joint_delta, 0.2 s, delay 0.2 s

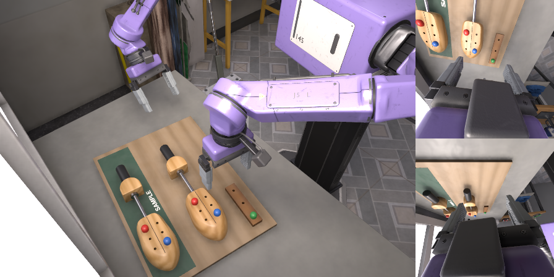R joints 112 44 55 84 -15 -76 118, 544 -165 139, -13 54 -83, -97 -23 1, 94. L joints 123 35 55 92 -37 -91 -18, 542 181 185, 1 1 -100, -100 0 -1, 94. Torso joints 721. Base. Camera 787 528 792, -32 -57 -76, -86 52 -2

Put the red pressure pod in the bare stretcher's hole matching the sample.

R500500500500499500500500 L547535492549524470519500 B500500500
